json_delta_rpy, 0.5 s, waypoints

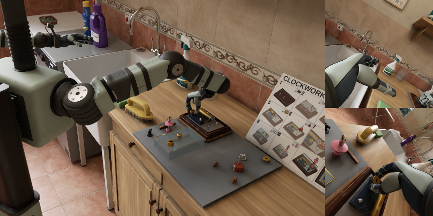R 551 -359 73, -1 1 -100, 37 93 0, 22, tips 13 22 105, 20 56 106, 5 57 106, -9 34 56. L 534 201 271, 19 -97 -15, -98 -19 0, 81, tips 13 10 103, 18 -89 104, 3 -89 105, -11 -90 102. Base. Camera -514 -808 761, 75 42 -51, 50 -86 3

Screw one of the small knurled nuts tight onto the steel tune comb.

{"right": {"position": {"x": 0.2, "y": 0.3, "z": 0.0}, "grip": 0.05, "thumb": {"thumb_x": 0.6, "thumb_y": 13.2, "thumb_z": -3.7}, "index": {"index_x": -0.6, "index_y": -7.2, "index_z": -1.4}, "middle": {"middle_x": 0.1, "middle_y": -5.9, "middle_z": -1.4}, "ring": {"ring_x": 0.0, "ring_y": 0.0, "ring_z": -2.0}}, "left": {"position": {"x": 0.2, "y": 0.0, "z": -0.1}, "rotation": {"roll": 0.0, "pitch": 0.1, "yaw": 0.0}}, "base": {"forward": 0.1, "left": 0.0, "turn_left": 0.0}}
